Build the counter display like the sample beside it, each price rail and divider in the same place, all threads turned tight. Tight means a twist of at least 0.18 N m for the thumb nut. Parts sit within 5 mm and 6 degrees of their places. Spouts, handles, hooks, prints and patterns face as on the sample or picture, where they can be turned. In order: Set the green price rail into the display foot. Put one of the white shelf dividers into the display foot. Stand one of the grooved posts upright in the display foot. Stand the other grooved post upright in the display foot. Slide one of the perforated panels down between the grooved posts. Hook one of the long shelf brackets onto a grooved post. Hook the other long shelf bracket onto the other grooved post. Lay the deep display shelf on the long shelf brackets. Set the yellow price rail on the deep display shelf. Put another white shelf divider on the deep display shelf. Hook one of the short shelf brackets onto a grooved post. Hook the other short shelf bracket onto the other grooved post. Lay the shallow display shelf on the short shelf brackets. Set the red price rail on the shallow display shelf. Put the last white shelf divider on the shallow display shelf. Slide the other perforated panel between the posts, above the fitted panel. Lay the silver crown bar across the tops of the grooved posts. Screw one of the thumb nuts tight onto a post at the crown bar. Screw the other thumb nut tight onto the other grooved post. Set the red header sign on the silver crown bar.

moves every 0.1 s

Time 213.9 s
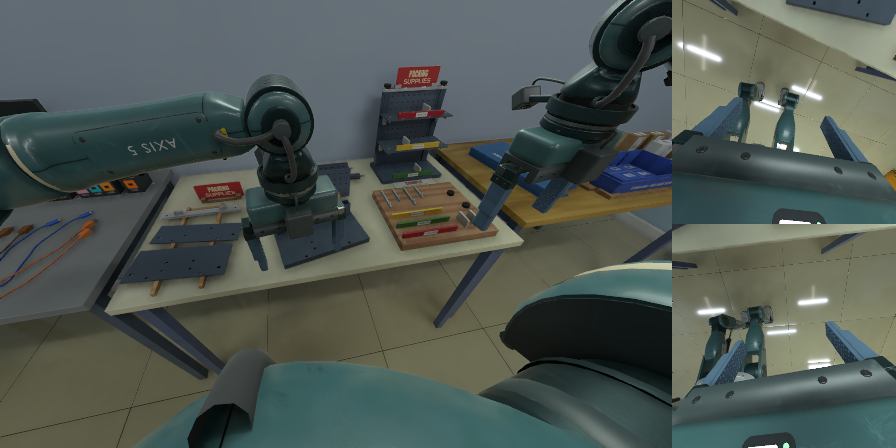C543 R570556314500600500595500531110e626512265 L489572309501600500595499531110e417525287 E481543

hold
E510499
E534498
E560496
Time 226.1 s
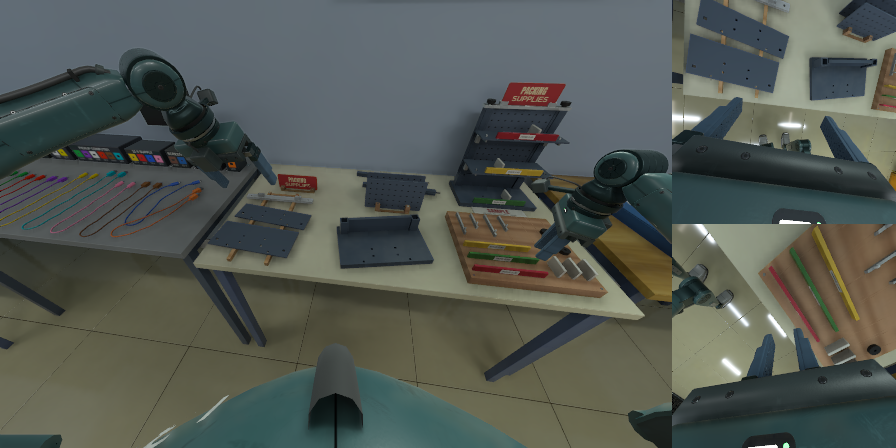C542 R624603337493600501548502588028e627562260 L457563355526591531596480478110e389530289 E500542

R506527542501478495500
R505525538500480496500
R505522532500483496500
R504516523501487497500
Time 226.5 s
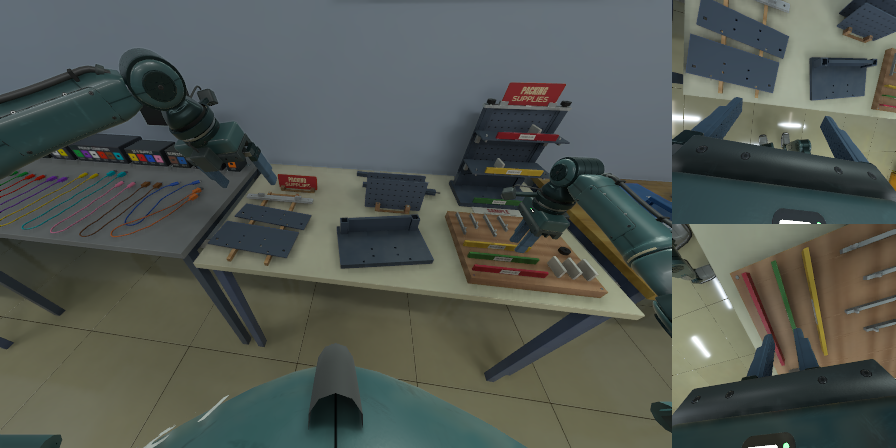C542 R626614352499600499521501598028e617565276 L457563355526591531596480478110e389530289 E500542

R503511514501491498500
R502505507 L500500500
hold
R501499500
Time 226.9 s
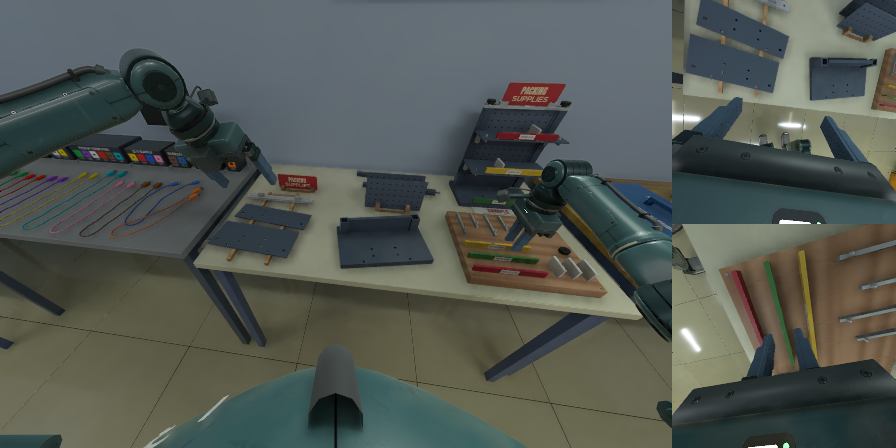C542 R626616354500600500516500599028e614565280 L457563355526591531595480478110e389530289 E500542

R501500500500500500500
hold
hold
hold
R500509499
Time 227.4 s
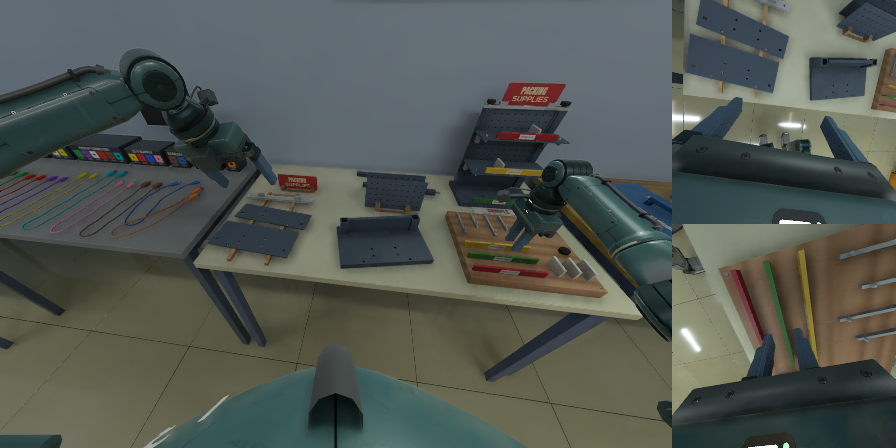C542 R626616354500600500516500599028e614565280 L457563355526591531595480478110e389530289 E500542

R499520499
R499527499500499500500
R499527500
R500522500
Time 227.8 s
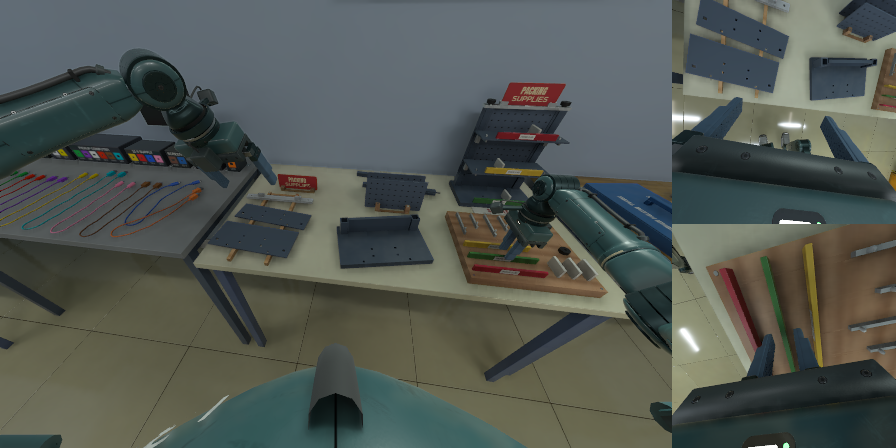C542 R626626354500600499515501599028e612568280 L457563355526591531595480478110e389530289 E500542

R500515500
R500508499
hold
hold
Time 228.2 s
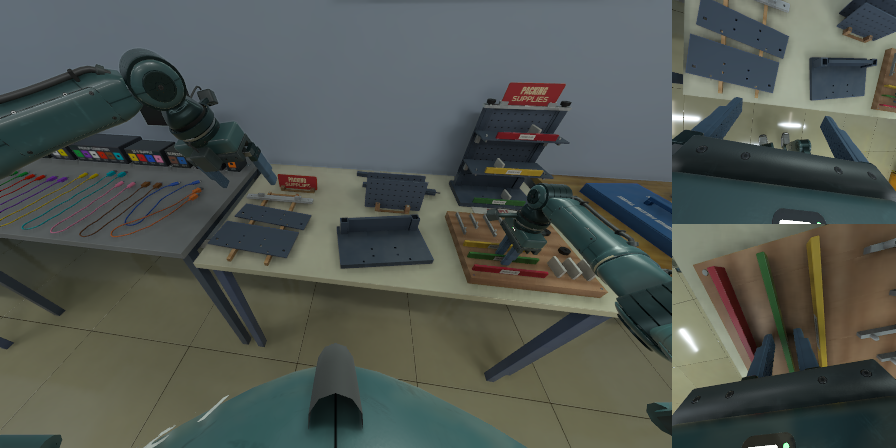C542 R626630353500600500515500599028e612570280 L457563355526591531595480478110e389530289 E500542

hold
R500500501500500500472
hold
hold
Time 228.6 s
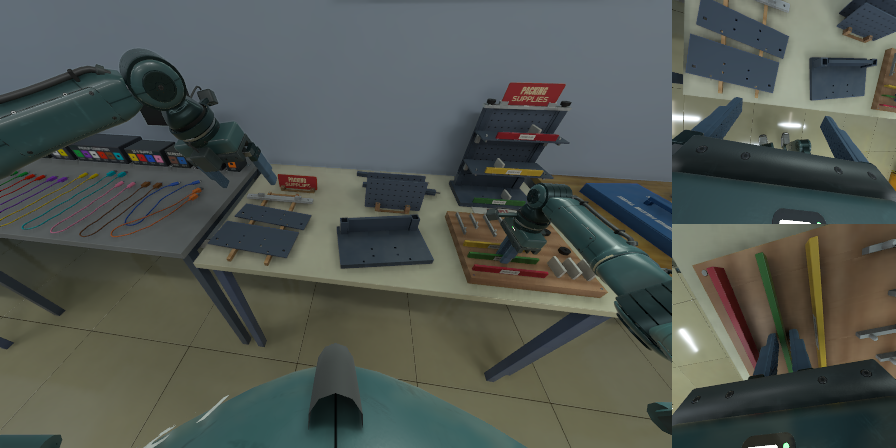C542 R626630354500600500515500599012e611570280 L457563355526591531595480478110e389530289 E500542

hold
hold
hold
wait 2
R500492500
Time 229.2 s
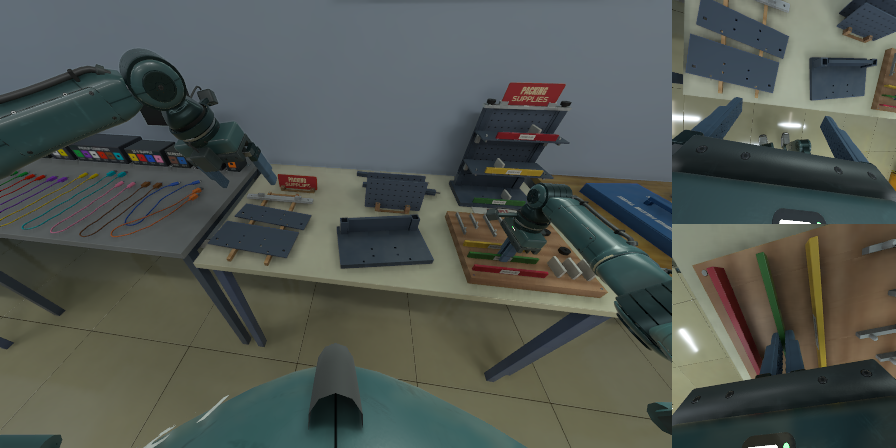C542 R626630354500600500515500599006e611570280 L457563355526591531595480478110e389530289 E500542

R499485500
R491482500500498500500
R481485500500496500500
R468487501501494501500
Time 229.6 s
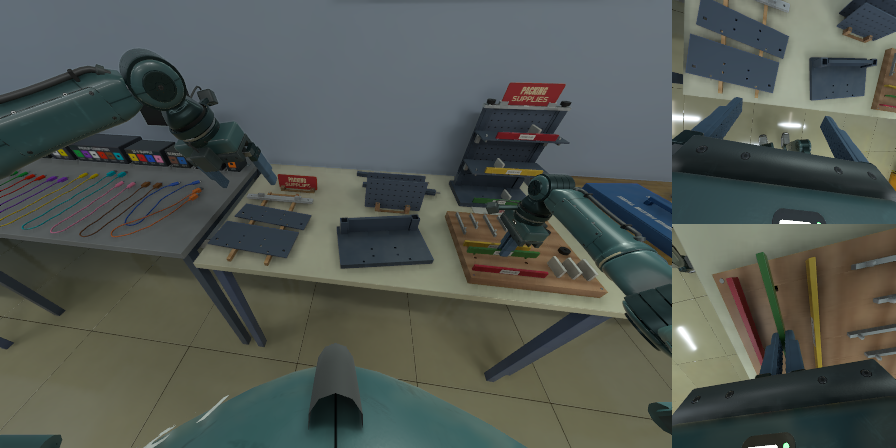C542 R622623354500600500512500599006e613569279 L457563355526591531595480478110e389530289 E500542

R458488501501493501500
R451489501500493501500e496503502
R448492500500494501500e493504505
R447494500500494501500e490505507
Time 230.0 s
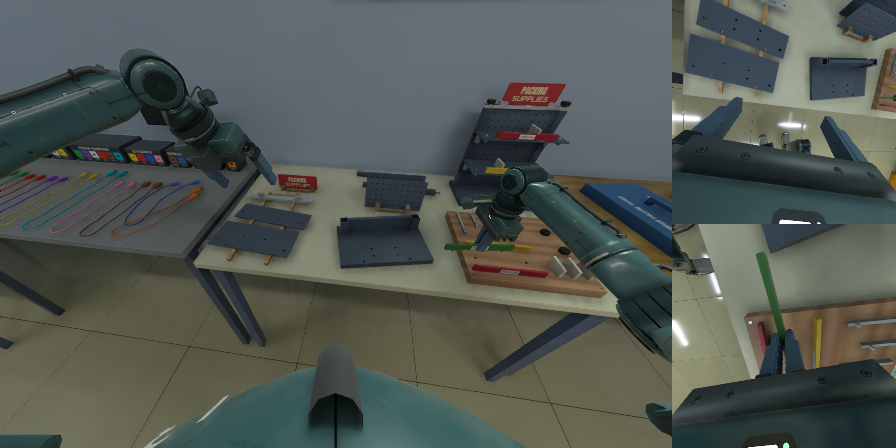C542 R602619355499600501502499600006e611570280 L457563355526591531595480478110e389530289 E500542

R447496498500495501500
R447498499500497501500
R448501499500498500500
R448503499500498500500
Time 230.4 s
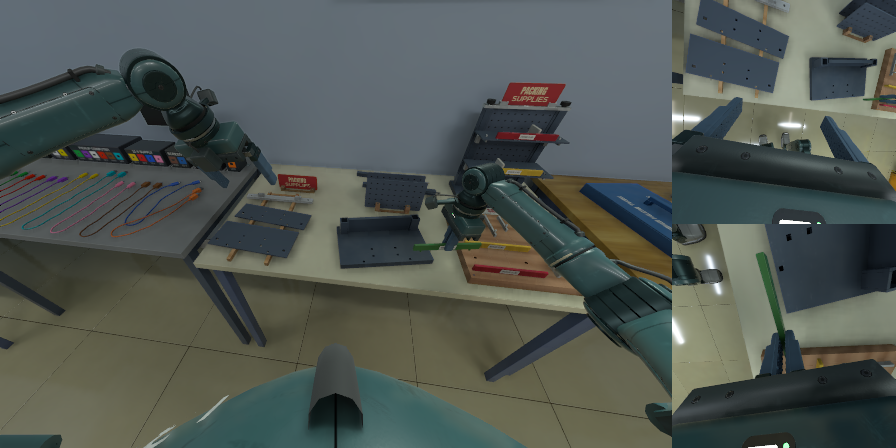C542 R578618355498600501496499600006e605574284 L457563355526591531595480478110e389530289 E500542

R448504500
R448507501499499500500
R449509503
R454511503500500499500
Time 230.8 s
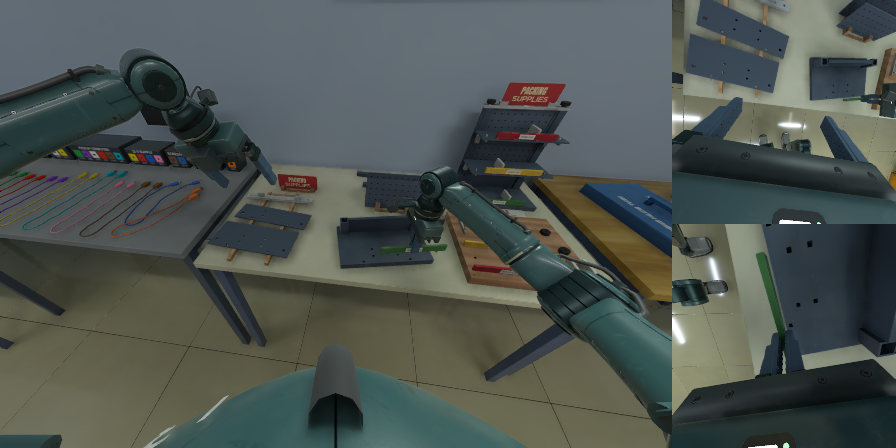C542 R556621356499600500495500600006e593577291 L457563355526591531595480478110e389530289 E500542

R461512503500500499500
R472511503
R483509502
R493506501
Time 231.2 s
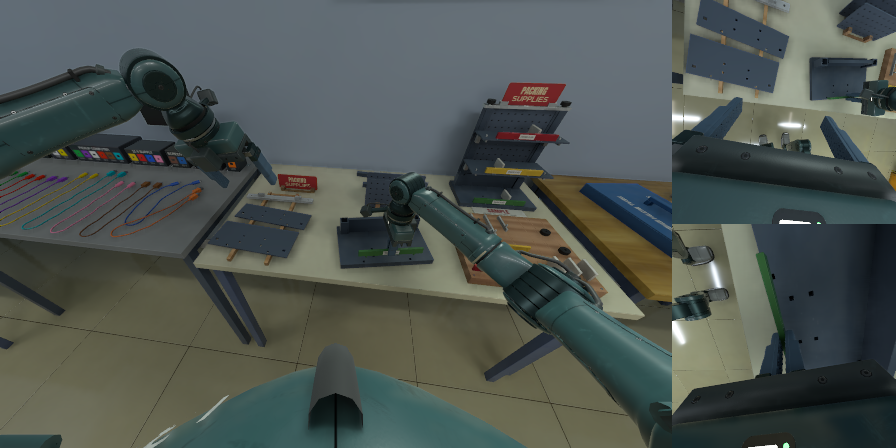C542 R543625357500600500495500600006e583579294 L457563355526591531595480478110e389530289 E500542

hold
hold
hold
hold
R500505500
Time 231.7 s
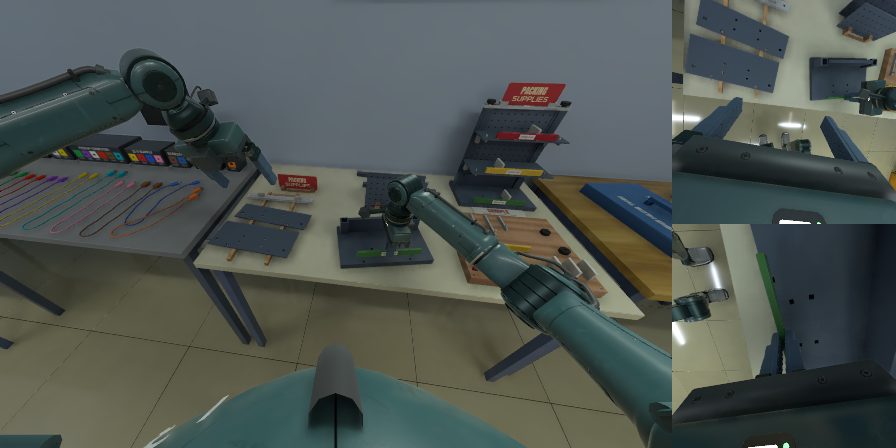C542 R542626357500600500495500600006e583579294 L457563355526591531595480478110e389530289 E500542

R500511500499500499500
R499513500
R499511500500500500500
R500512500
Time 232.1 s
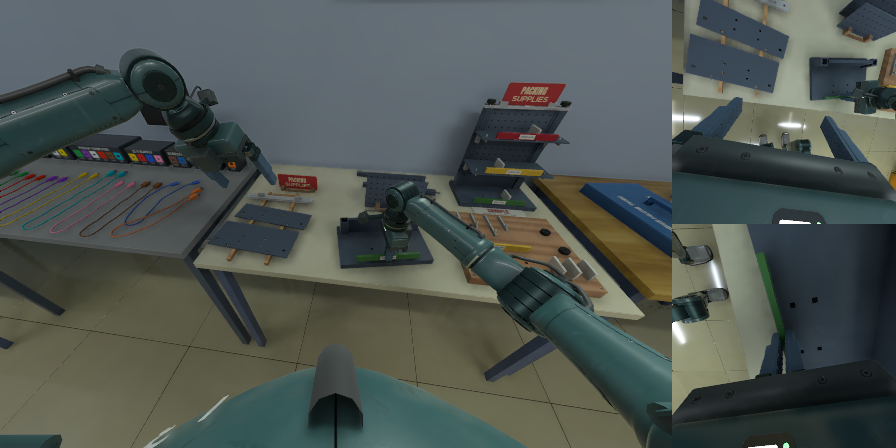C542 R542631358500600500495500600006e582580294 L457563355526591531595480478110e389530289 E500542

R500514500
R500517499
R500519499
R500521499
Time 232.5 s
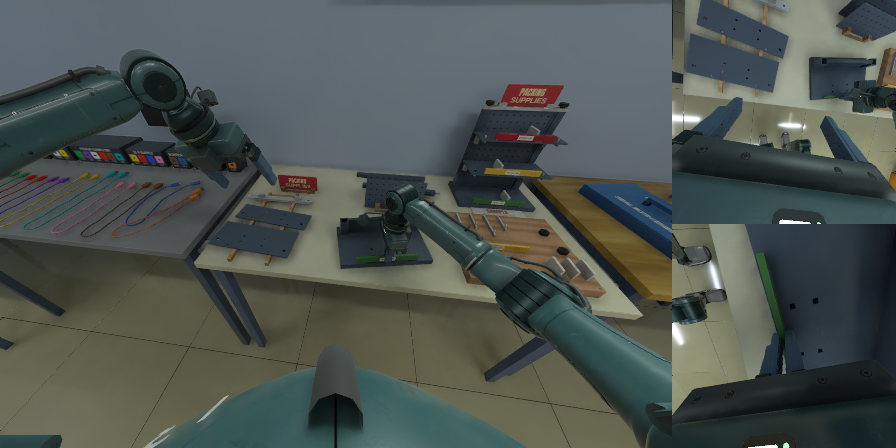C542 R542633359500600500495500600006e581581295 L457563356526591531595480478110e389531290 E500542

R500520499
R500516499
R500510499
R500505499
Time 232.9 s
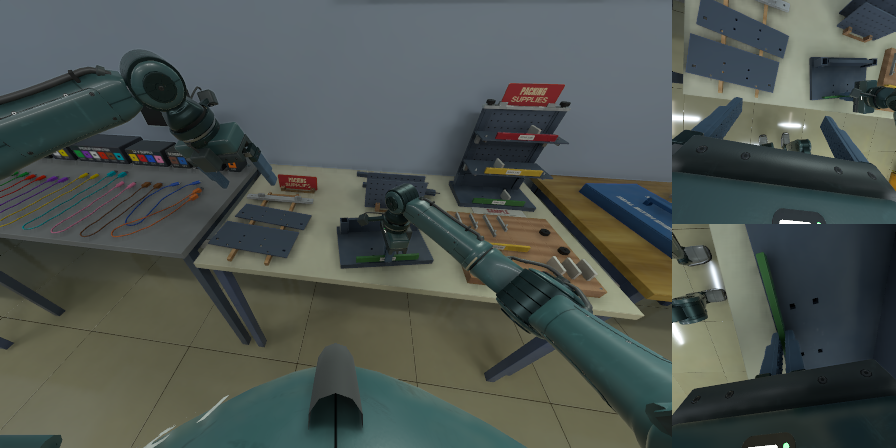C542 R542632358500600500495500600006e582581294 L457564356526591531595480478110e389531289 E500542

R500501499
R500500499
hold
hold
R500500500
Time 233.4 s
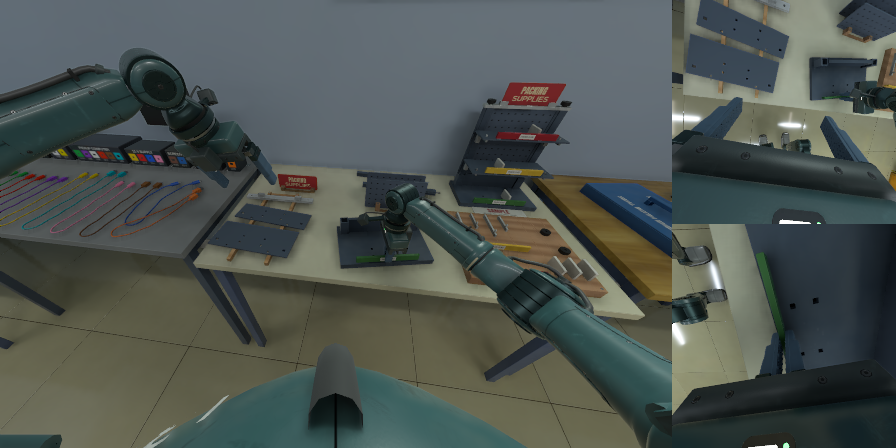C542 R542632357500600500495500600006e582581293 L457563355526591531595480478110e389530289 E500542

R500500500500500500515
hold
hold
hold
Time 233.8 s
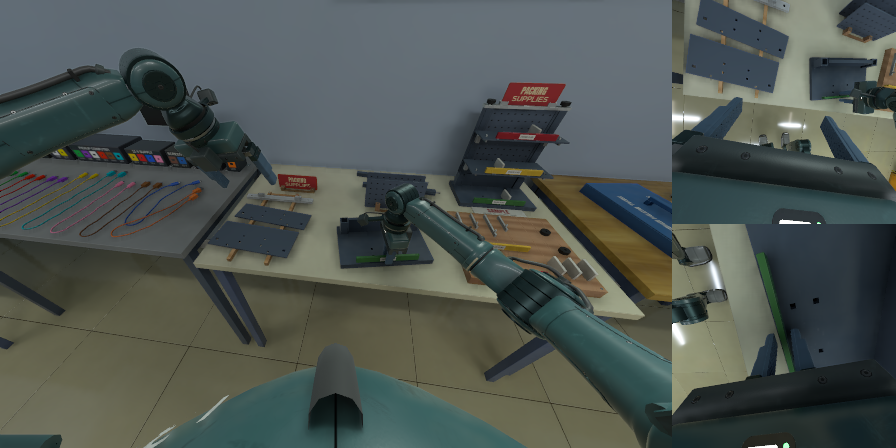C542 R542632357500600500495500600021e582581293 L457563355526591531595480478110e389530289 E500542

hold
hold
R500491500
R501480500500500500507
R504471500500503500500
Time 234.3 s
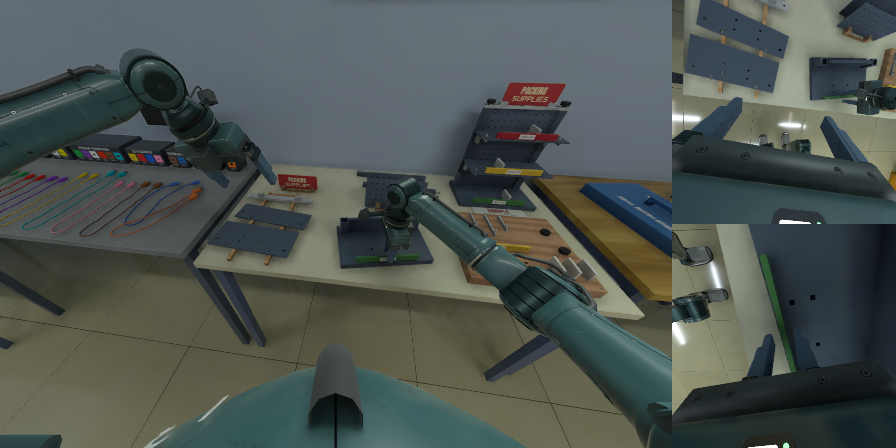C542 R543627357500600500496500600028e582580294 L457563355526591531595480478110e389530289 E500542

R509467499501508500500
R523470498502516500500
R538476497503522500500
R548484496503525500500
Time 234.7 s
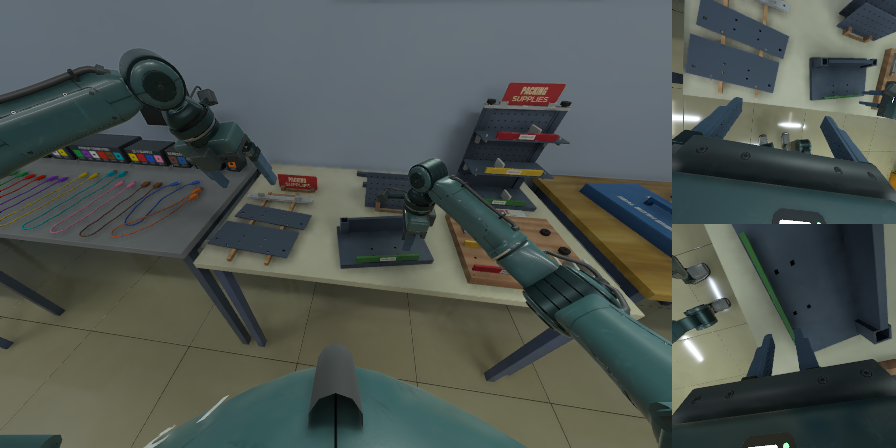C542 R555615356500600504522496598028e590577292 L457563355526591531595480478110e389530289 E500542

R553490495504526500500
R555493494504525500500
R555494494503523501500
R555495495503520501500
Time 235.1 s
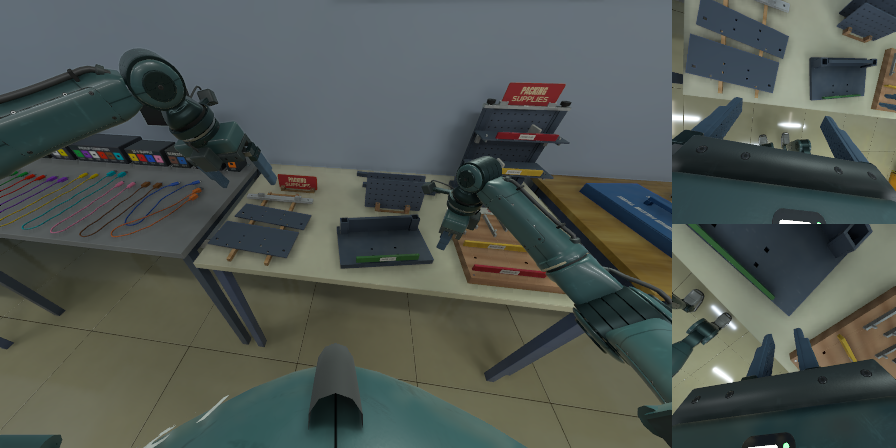C542 R579611353501600509555492583028e604577283 L457563355526591531595480478110e389530289 E500542

R555495495503519501500
R554495494503518502500
R554495494503518502500
R555495495503518502500
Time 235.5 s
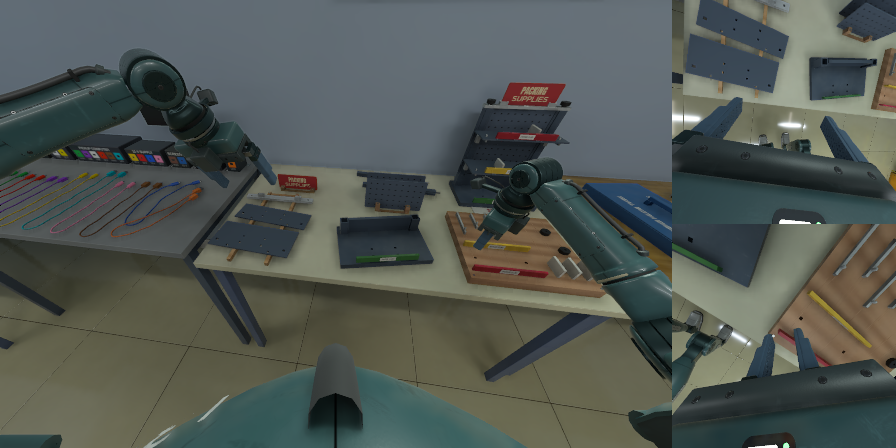C542 R603609350502599513576490564028e614575273 L457563355526591531595480478110e389530289 E500542

R555495495503518502500
R555495495503518502500
R555495494503519502500
R555495494503521503500
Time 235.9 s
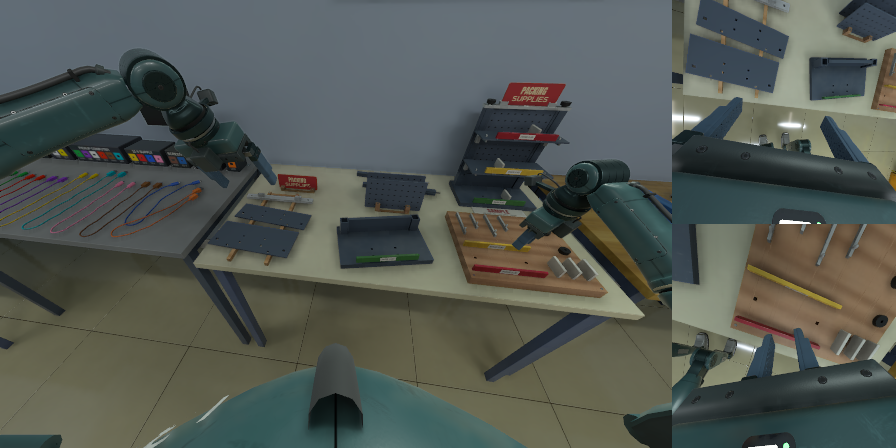C542 R627607347503599517591491539028e621571266 L457563355526591531595480478110e389530289 E500542

R555495495504523503500
R555497495504524503500
R553501495505525504500
R545508496505524505500
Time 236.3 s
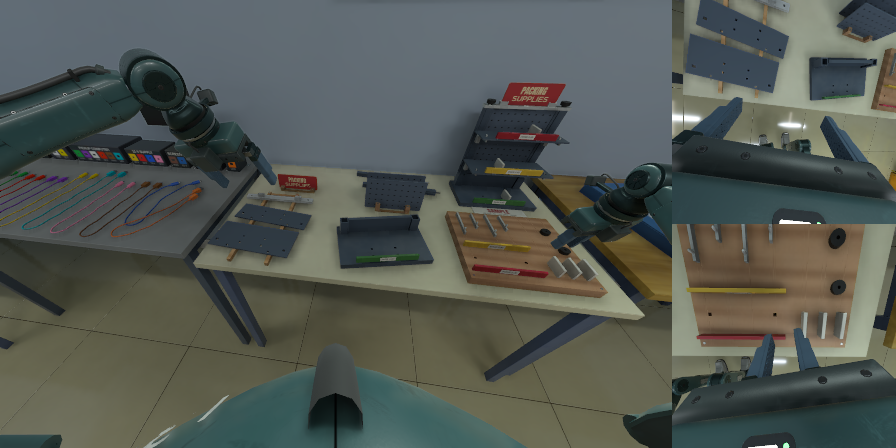C542 R650607344504597522600496503028e624568263 L457563355526591531595480478110e389530289 E500542

R535515497504521504500
R521518499502514503500
R509517500501508501500
R502510500
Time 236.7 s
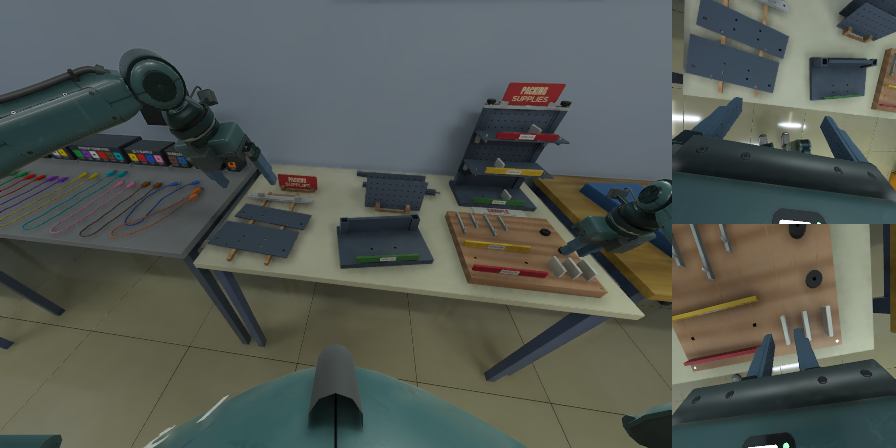C542 R658614343504597524599499484028e623569263 L457563355526591531595480478110e389530289 E500542

hold
hold
hold
hold
R500509501
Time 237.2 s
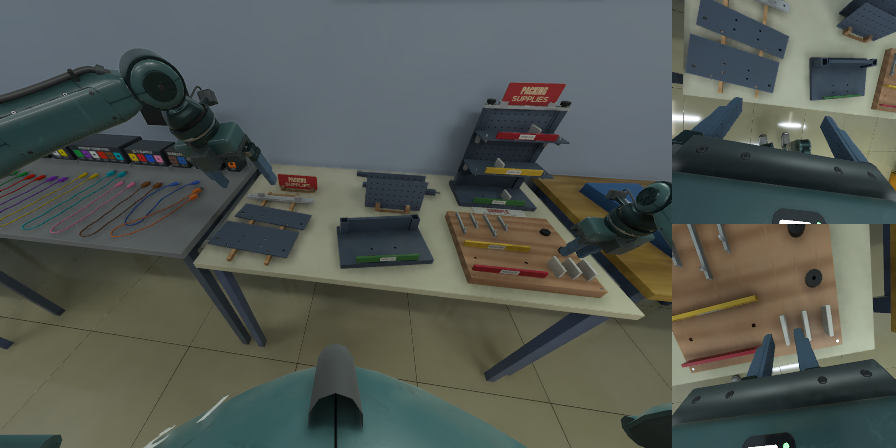C542 R658614343505597525599499484028e623569262 L457563355526591531595480478110e389530289 E500542

R500519501501500500500
R500527501
R500527501
R499522501
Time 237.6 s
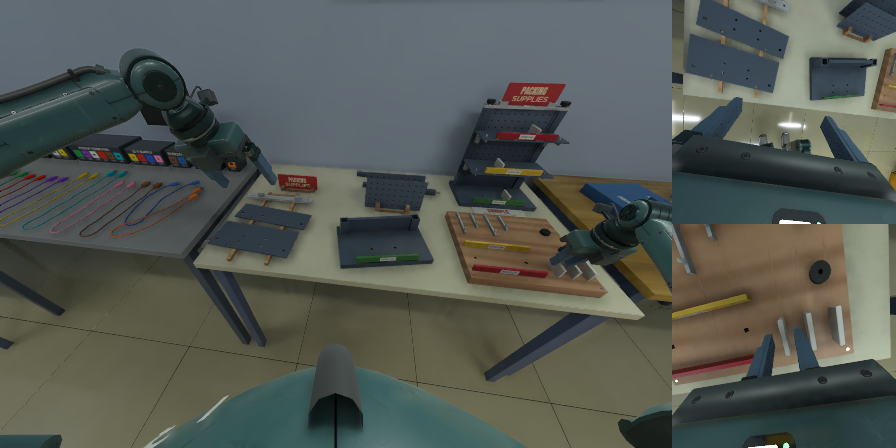C542 R658625344505597525599499484028e621572263 L457563355526591531595480478110e389530289 E500542

R500515500
R500508499
hold
hold
hold
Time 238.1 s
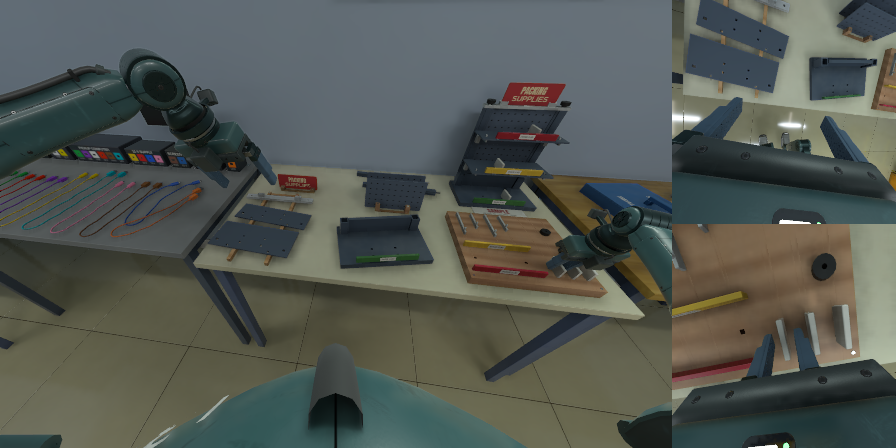C542 R658628343505597525599499484028e621574263 L457563355526591531595480478110e389530289 E500542

R500500500500500500472
hold
hold
hold
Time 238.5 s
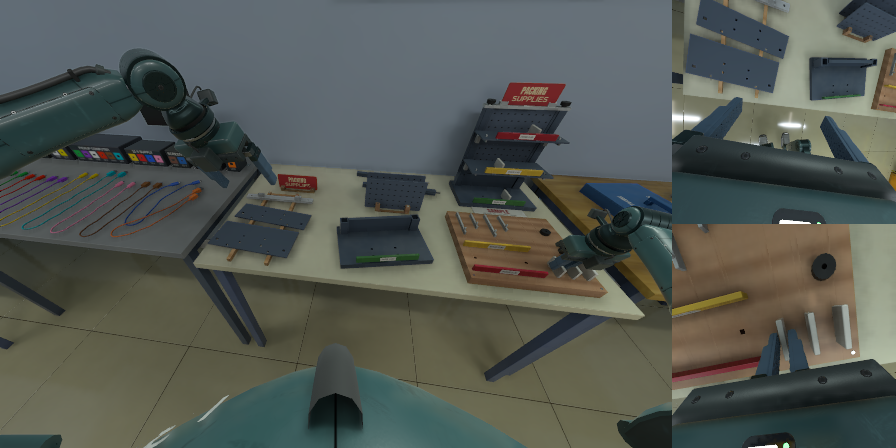C542 R658628343505597525599499484008e621574263 L457563355526591531595480478110e389530289 E500542

hold
hold
hold
hold
R500492501
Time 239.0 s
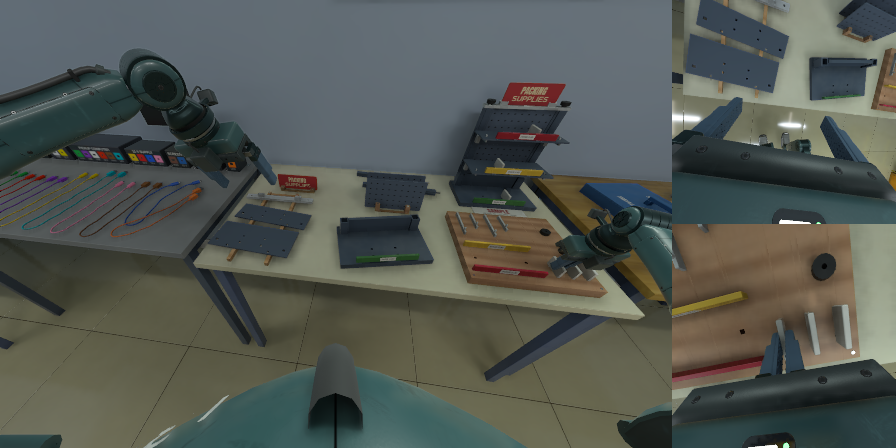C542 R658628343505597525599499484006e621574263 L457563355526591531595480478110e389530289 E500542

R499485501
R492482504500499500500
R483483508e502495501
R471482514500498501500
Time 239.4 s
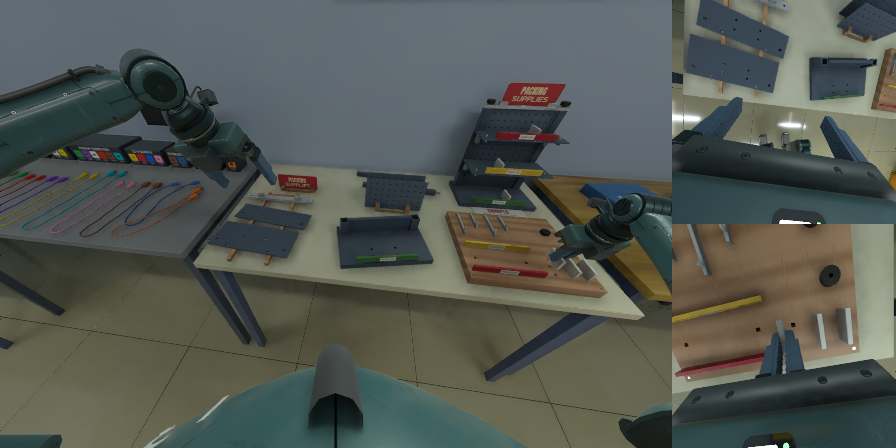C542 R653620346505597525599499485006e622572263 L457564355526591531595480478110e389531289 E500542

R461481518501498501500
R454483519500497500500
R451485519500497500500
R450487518500498501500
